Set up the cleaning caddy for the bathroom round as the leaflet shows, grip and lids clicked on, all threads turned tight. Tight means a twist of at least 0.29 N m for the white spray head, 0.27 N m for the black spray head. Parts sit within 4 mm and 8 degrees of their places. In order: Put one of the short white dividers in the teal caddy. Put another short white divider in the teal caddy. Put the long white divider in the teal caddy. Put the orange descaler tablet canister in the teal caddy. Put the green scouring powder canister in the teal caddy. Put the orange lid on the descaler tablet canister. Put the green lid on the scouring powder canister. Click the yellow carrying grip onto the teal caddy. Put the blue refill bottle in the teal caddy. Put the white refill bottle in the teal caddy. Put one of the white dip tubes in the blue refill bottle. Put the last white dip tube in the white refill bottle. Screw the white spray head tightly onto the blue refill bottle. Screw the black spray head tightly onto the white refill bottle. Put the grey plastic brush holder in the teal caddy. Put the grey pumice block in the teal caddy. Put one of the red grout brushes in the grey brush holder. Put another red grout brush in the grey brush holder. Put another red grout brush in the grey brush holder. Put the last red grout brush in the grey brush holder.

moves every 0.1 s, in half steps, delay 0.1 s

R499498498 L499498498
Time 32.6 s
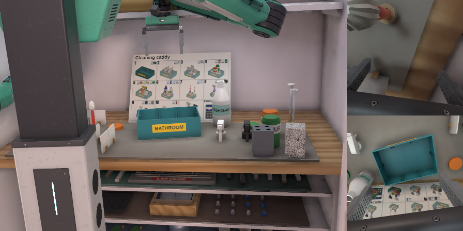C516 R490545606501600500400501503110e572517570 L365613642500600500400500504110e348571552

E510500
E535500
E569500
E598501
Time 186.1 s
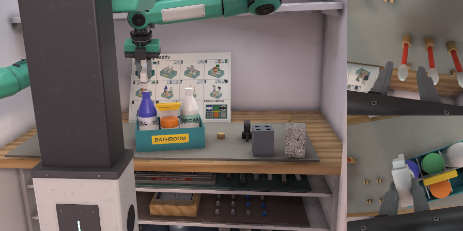C516 R473564589498594534599505491021e566500560 L417588608509590542402500521040e368550505

R500512500
R500502502
R501498504
R499498508498500500500
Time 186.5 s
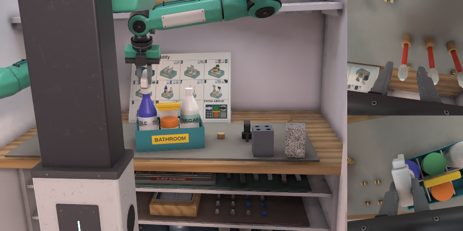C516 R473566590498594534599505491021e566501560 L417588608509590542402500521040e368550505

R500500510486500498500
R500500510471500498500
R500500510464500499500
R499500508462500500500
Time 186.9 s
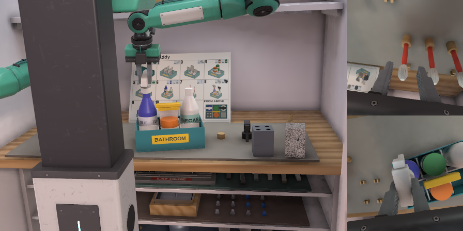C516 R473566592499598521599503491021e564499562 L417588608509590542402500521040e368550505

R501500508469500499500
R501502504478500499500
R500504498
R501506494
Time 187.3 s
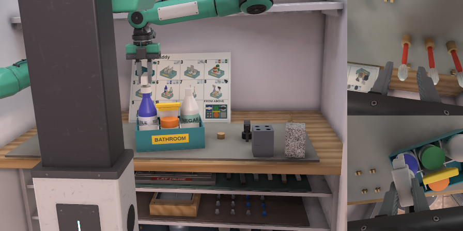C516 R473567594499600501599501490021e561498564 L417588608509590542402500521040e368550505

R501506492500500500500
R501506494
hold
hold
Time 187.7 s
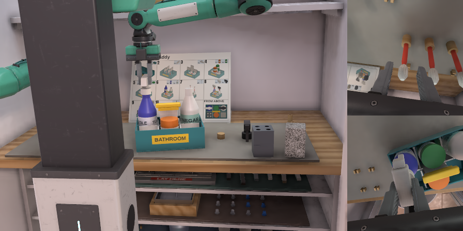C516 R473568593500600501599500490021e561499564 L417588608509590542402500521040e368550505

R502504498
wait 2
R501506496500536500500
R501506496500572500500
R501506496500596500500
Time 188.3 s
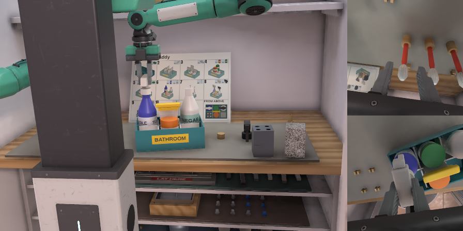C516 R473568593500600501597500474021e561501562 L417588608509590542402500521040e368550505

R501506496498606500500
R502506498498610500500
R499506496500610500500e494536477
R499506496500610500500
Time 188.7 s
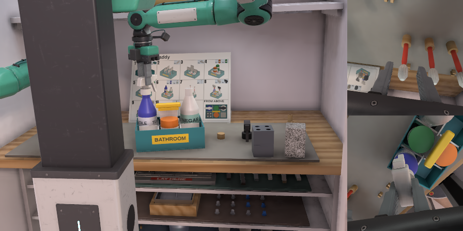C516 R473568593500600501545501411021e560509558 L417588608509590542402500521040e368550505

R500506498500608502500
R502506498500610502500
R500506498500612502500
R500506498500610502500
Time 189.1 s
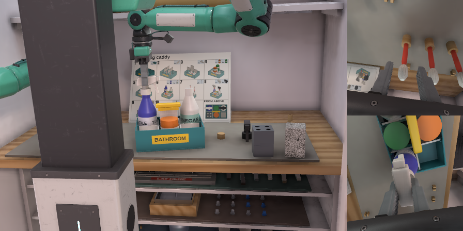C516 R473568593500600501479501402021e558517552 L417588608509590542402500521040e368550505

R500506498500610502500
R500506498502610502500
R500506498502610500500e479540467
R500506498502610500500
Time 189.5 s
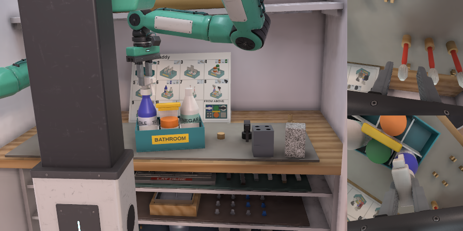C516 R472568592500600501411500454021e553526545 L417588608509590542402500521040e368550505

R500506500502610502500
R502506500502610502500
R500506500502610500500
R500506500502610500500e460540462
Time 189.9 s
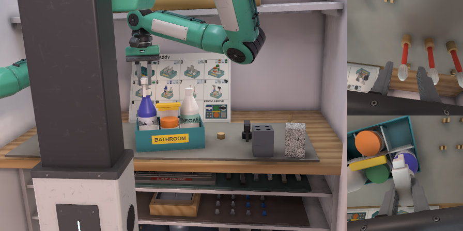C516 R472568592499600501404499530021e546534538 L417588608509590542402500521040e368550505

R502506498502610500500
R502506500502612500500
R502506500502608500500
R502506498502602500500e450528461
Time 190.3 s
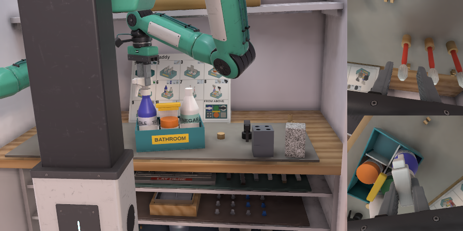C516 R472568592499600501452499588021e536542529 L417588608509590542402500521040e368550505

R502504498502590500500
R502498498500556500500
R502490498500516498500
R502490498500468500500
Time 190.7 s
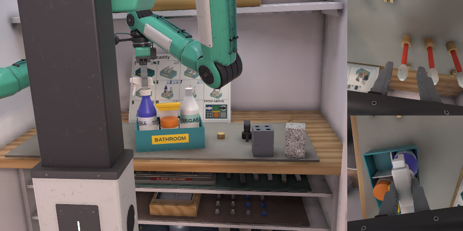C516 R472568592499600501492499600021e530545525 L417588608509590542402500521040e368550505

R502492498502426500500e546476534
R504496497500400500500e559468544
R504496497500386500500
R502498498500382500500
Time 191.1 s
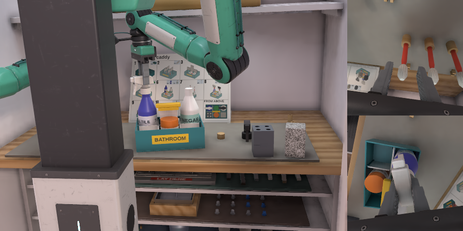C516 R472567592500600501441499581021e540539532 L417588608509590542402500521040e368550505

R500498498500382500500
R500498498498382500500
R502498500498382502500
R502496500500382502500e541450544
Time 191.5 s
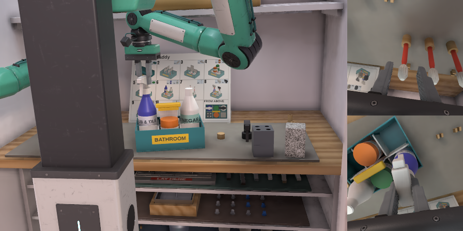C516 R472567592500600501400500508021e550531541 L417588608509590542402500521040e368550505

R502496498500384500500
R502496498500384500500
R502498498500382500500
R502498498500382500500
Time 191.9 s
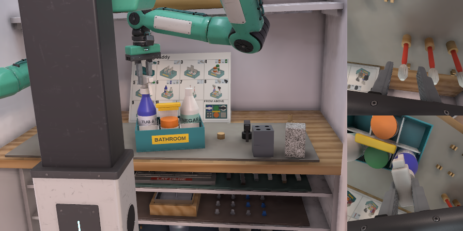C516 R472567592499600501428500431021e556521549 L417588608509590542402500521040e368550505

R502498498500382500500
R500498498500382500500
R500498498500382500500
R502498498500384500500
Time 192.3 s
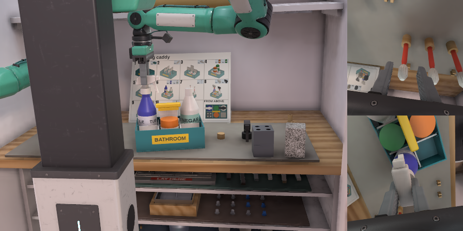C516 R472567593499600501505501400021e559512556 L417588608509590542402500521040e368550505

R502496498500382500500
R500496498500382500500
R500498498500384500500
R500498500500390500500
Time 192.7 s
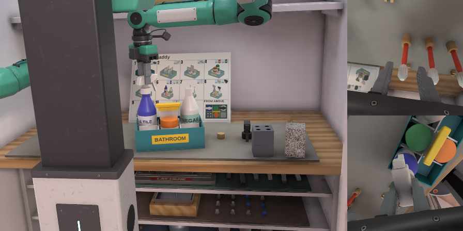C516 R473567593500600500584500446021e560503561 L417588608509590542402500521040e368550505

R500498498500406502500
R502504498500440502500
R501512496500484500500
R502510498500536500500
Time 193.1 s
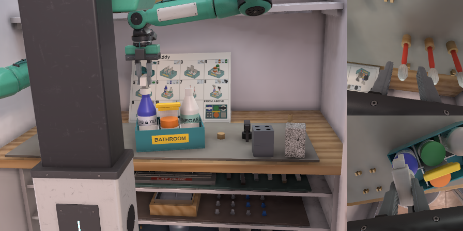C516 R473568593500600500599500488021e561500563 L417588608509590542402500521040e368550505

R500506498500576500500
R502506498500602500500e497534480
R502506498500614500500
R502506498500620500500
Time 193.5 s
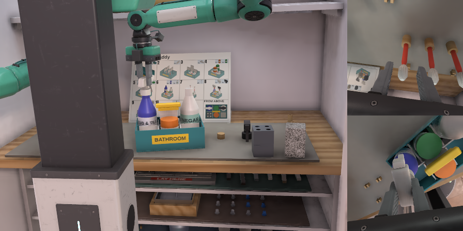C516 R473568593500600500571501430021e560505560 L417588608509590542402500521040e368550505

R502506498500620500500
R502506498500620500500
R502506498500620500500
R500506498502622500500
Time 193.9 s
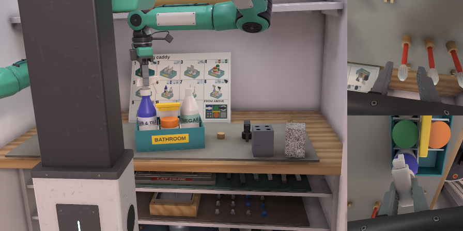C516 R472568593499600500505500400021e558515554 L417588608509590542402500521040e368550505

R502506498502620500500e485544468
R501506496500622500500
R501506496500622500500
R501506496500620500500
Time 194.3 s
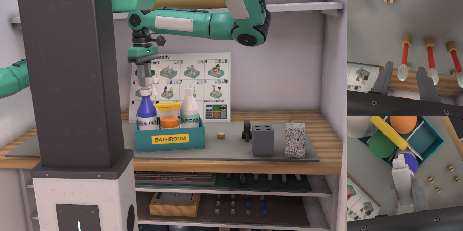C516 R472568593500600501428500430021e555524547 L417588608509590542402500521040e368550505

R501506496500622502500
R501506496500620502500e467546458
R499506496500622500500
R500506498500622500500
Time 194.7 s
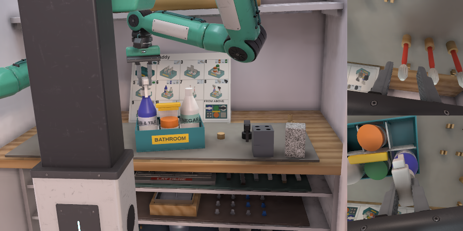C516 R472569592500600501400499508021e548533539 L417588608509590542402500521040e368550505

R500506498500622500500
R502506498500620502500e453540455
R501506496502620500500
R501506496500612500500
